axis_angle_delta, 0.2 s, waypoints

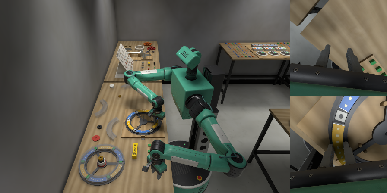R 309 67 60, 0 -1 -100, 76 -65 0, 23. L 420 538 129, 1 0 -100, 46 -89 0, 39. Base. Camera 577 1145 1104, -13 -80 -58, -99 17 -1

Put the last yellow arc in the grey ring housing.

right position: -0.1 -0.1 -1.1; rotation: 0.88 -0.47 -0.03 0.6; gripper: 0.0
left position: 0.0 0.0 0.0
base: 0.0 0.0 0.0
